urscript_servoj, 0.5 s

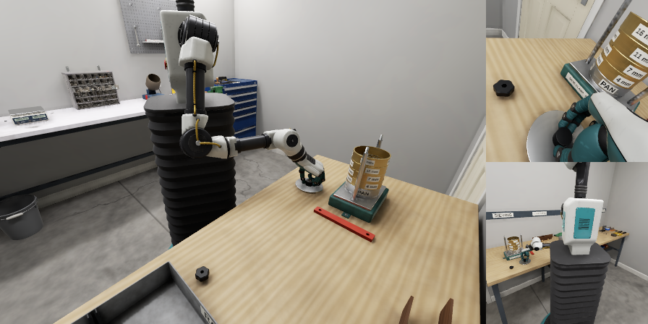R joints -15 21 107 5 -55 45, 384 -345 27, 11 18 -98, 87 -50 0, 24, tips 15 25 125, 24 64 126, 6 64 125, -9 40 66, -21 39 59. Torso joints 458. Base. Camera -82 -977 484, 25 86 -45, 96 -28 0
servoj([-0.2664, 0.3665, 1.8654, 0.0802, -0.9521, 0.7802])
rq_move(192)
set_thumb([0.015, 0.025, 0.125])
set_index([0.024, 0.064, 0.126])
set_middle([0.006, 0.064, 0.125])
set_ring([-0.009, 0.040, 0.066])
set_little([-0.021, 0.039, 0.059])
set_torso([0.458])
set_base([0.000, 0.000, 0.0000])

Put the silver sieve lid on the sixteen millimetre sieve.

servoj([-0.2723, 0.3893, 1.9141, 0.0955, -0.9984, 0.7963])
rq_move(241)
set_thumb([0.017, 0.049, 0.118])
set_index([0.022, 0.052, 0.122])
set_middle([0.006, 0.056, 0.121])
set_ring([-0.009, 0.040, 0.061])
set_little([-0.020, 0.040, 0.055])
